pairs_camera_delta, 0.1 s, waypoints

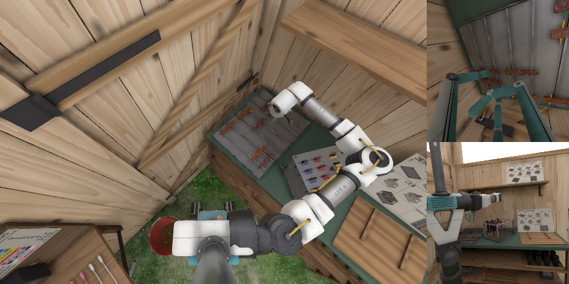R 352 -152 1030, 22 4 97, -97 14 22, 52, tips 0 -26 199, -38 -22 122, -23 14 199. Base. Camera 1034, -1 -41 -91

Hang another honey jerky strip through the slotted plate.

position x=-46 y=-33 z=+40 rotation rx=+0.3 ry=+0.4 rz=+1.8 grip=-1 thumb thumb_x=+0 thumb_y=+1 thumb_z=+0 index index_x=+0 index_y=+0 index_z=+0 middle middle_x=+0 middle_y=+0 middle_z=+0 | base forward=+0 left=+0 turn_left=+0.1
